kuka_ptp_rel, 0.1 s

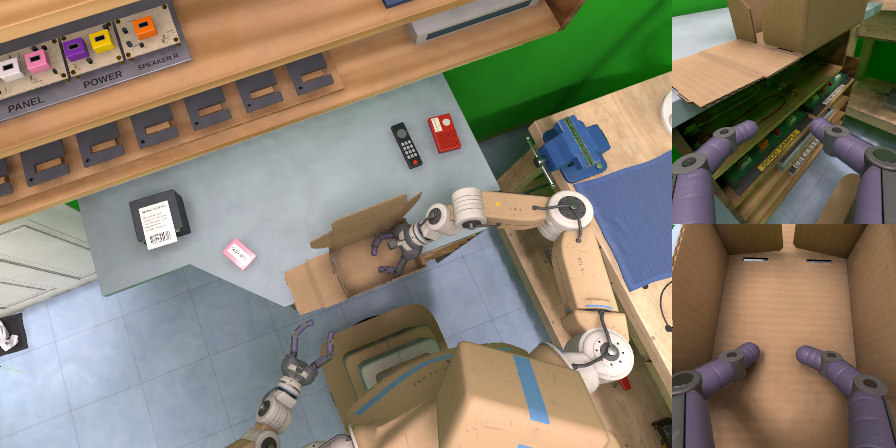R joints 79 27 -90 96 -50 6 157, 386 -17 896, -2 64 -77, 100 1 -2, 30, tips 0 -29 144, 0 18 144. L joints 31 73 -111 126 40 5 122, 269 195 861, 62 -72 -31, -76 -65 -1, 44, tips 0 30 146, 0 -30 147. Torso joints 494. Base. Camera 239 173 2087, 23 -10 -97, -37 -93 1

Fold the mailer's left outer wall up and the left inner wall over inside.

R: GRIP(39.7)
R: SET_index({index_x 0.0, index_y 0.4, index_z 1.1})
L: PTP_REL {A1 1.31, A2 -0.13, A3 1.03, A4 -0.67, A5 -1.48, A6 -0.49, A7 1.73}
L: GRIP(43.7)
